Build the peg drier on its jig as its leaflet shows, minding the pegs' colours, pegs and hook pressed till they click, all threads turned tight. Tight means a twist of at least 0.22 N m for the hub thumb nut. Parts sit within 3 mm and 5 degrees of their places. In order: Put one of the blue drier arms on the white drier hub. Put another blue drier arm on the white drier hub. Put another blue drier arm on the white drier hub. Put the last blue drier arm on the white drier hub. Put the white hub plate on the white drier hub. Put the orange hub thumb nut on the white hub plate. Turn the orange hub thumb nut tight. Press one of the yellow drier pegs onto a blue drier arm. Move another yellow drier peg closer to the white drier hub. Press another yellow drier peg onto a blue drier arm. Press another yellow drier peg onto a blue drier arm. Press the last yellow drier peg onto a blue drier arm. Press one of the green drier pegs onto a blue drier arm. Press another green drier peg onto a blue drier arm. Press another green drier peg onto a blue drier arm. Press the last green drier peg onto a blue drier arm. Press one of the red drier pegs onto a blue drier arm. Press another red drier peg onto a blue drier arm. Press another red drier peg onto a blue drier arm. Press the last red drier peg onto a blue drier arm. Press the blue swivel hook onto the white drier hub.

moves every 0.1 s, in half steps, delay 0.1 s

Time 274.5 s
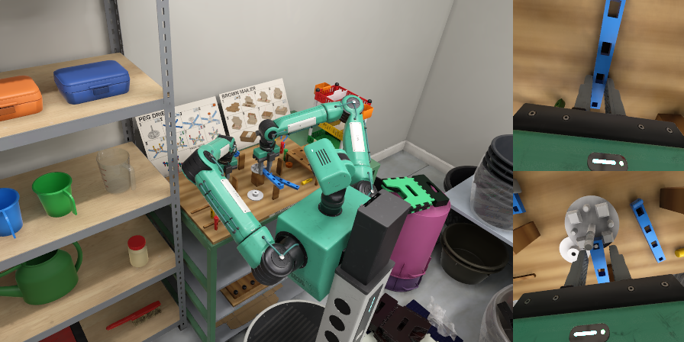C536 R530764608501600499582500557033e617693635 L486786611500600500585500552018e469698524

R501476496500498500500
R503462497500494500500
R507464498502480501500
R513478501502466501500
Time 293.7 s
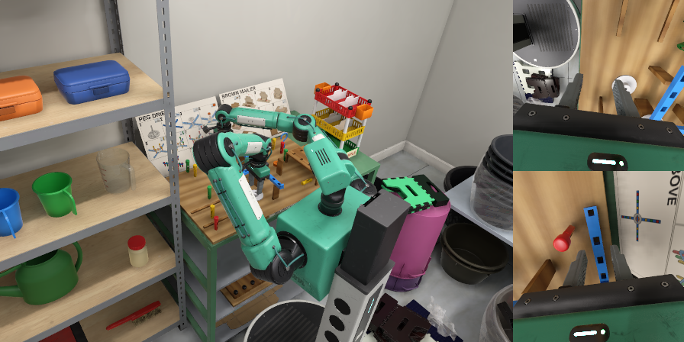C536 R481776658501600501440500580036e570717631 L518753563500600500444500583046e484657485

hold
hold
hold
R503522497501500503500
R505542498
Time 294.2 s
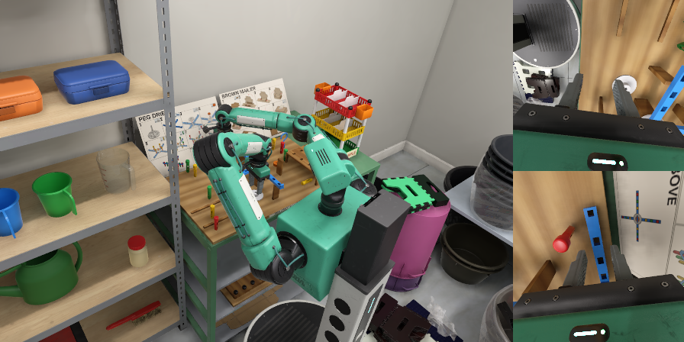C536 R481776658500600501440500580036e570717631 L518753563500600500444500583046e484657485

R505542498499498502500
R501528498
R501514496500500500500
R501508496
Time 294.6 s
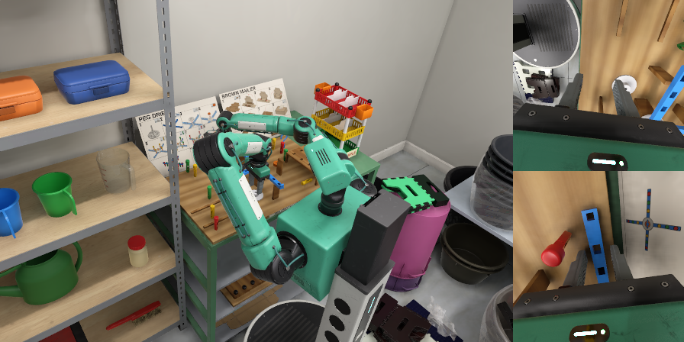C536 R481785658499600500439499579036e572721633 L518753563500600500444500583046e484657485

R503504499
hold
R501500498
R501498498500500500464
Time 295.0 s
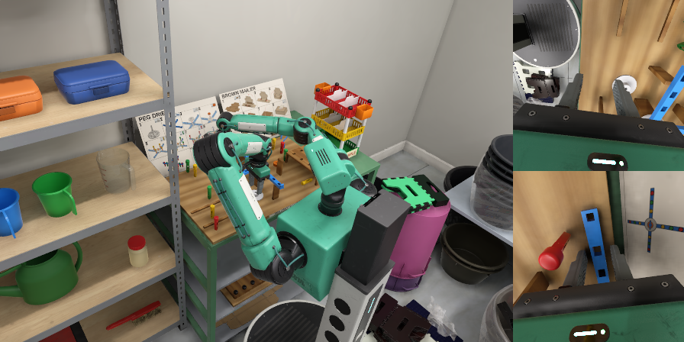C536 R481786658499600500439499579036e572721634 L518753563500600500444500583046e484657485

R501498498
hold
hold
R501494498
R501474498
